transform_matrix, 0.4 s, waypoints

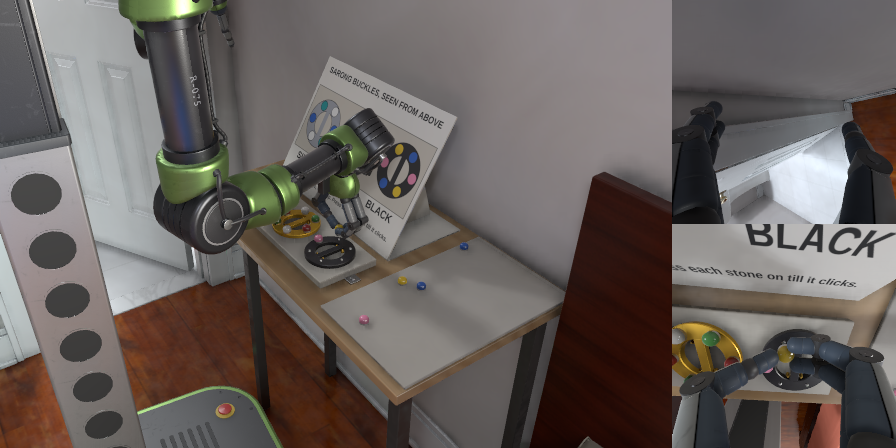R 383 -39 46, 0 -1 -100, 30 -96 1, 9, tips 0 -14 129, 12 12 130, -12 12 131. L 452 761 259, 41 63 -66, -16 -66 -73, 126, tips 0 75 145, 12 -74 147, -12 -74 147. Base. Camera -102 -991 749, 38 75 -54, 89 -45 -1
right matrix: 0.955 0.296 0.002 0.383 0.296 -0.955 -0.006 -0.039 0.000 0.006 -1.000 0.046; gripper: 0.009; thumb: 0.000 -0.014 0.129; index: 0.012 0.012 0.130; middle: -0.012 0.012 0.131
left matrix: 0.895 -0.162 0.415 0.452 -0.410 -0.664 0.626 0.761 0.174 -0.730 -0.660 0.259; gripper: 0.126; thumb: 0.000 0.075 0.145; index: 0.012 -0.074 0.147; middle: -0.012 -0.074 0.147
base: 0.000 0.000 0.000

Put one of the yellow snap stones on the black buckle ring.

right matrix: 0.955 0.295 0.002 0.383 0.295 -0.955 -0.005 -0.039 0.001 0.005 -1.000 0.039; gripper: 0.005; thumb: 0.000 -0.012 0.128; index: 0.012 0.011 0.130; middle: -0.012 0.010 0.130
left matrix: 0.895 -0.162 0.415 0.452 -0.410 -0.663 0.627 0.762 0.174 -0.731 -0.660 0.259
